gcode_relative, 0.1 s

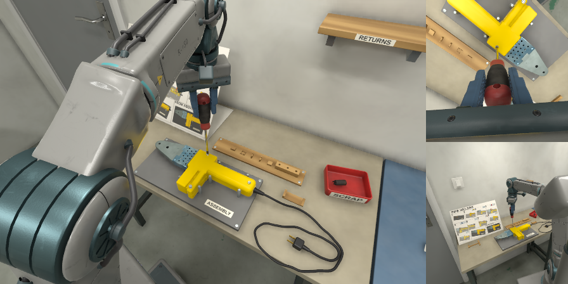R 485 111 218, 0 0 -100, -82 57 0, 31. Camera 192 -193 567, 49 46 -74, 67 -74 -3

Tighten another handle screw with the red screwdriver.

G91 G1 X-0.4 Y0.5 Z-0.1 A-0.2 B-0.2 C-12.5 S21.6
